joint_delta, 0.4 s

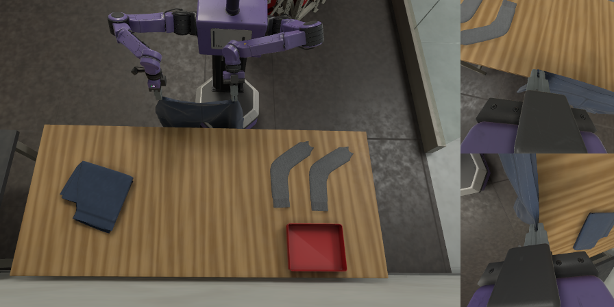R joints 127 79 75 121 -45 -114 -12, 450 -326 1025, 26 1 -96, 96 1 26, 5. L joints 136 22 72 125 -70 -97 139, 448 27 1036, 72 9 -69, 12 -99 0, 3. Torso joints 670. Base. Camera 1152 -14 2274, -33 2 -94, -3 100 4

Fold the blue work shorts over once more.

R420481468478338661420499 L405492449452383557461497 B500500500
